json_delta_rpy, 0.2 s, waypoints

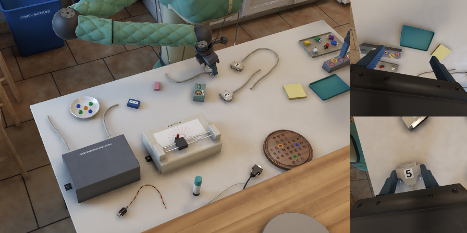R 475 -229 18, -2 34 -94, 100 6 0, 54. L 781 216 201, 0 0 -100, 0 -100 0, 110. Camera 1605 -1053 1283, -57 33 -75, 46 89 5

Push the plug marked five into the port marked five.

{"right": {"position": {"x": 0.4, "y": -1.0, "z": 20.9}, "rotation": {"roll": 0.1, "pitch": 0.1, "yaw": -1.3}, "grip": 0.40}, "left": {"position": {"x": 0.3, "y": -0.2, "z": -0.1}, "rotation": {"roll": -0.1, "pitch": -0.1, "yaw": 0.0}}}
